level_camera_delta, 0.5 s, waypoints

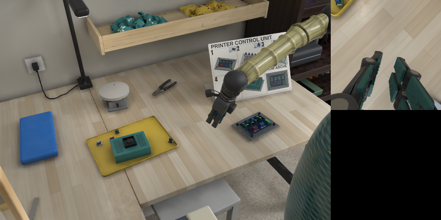R 176 862 1016, -25 95 20, 62 0 79, 24. Camera 958, -2 62 78, 100 4 0

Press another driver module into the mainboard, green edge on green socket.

R330526455482464468500
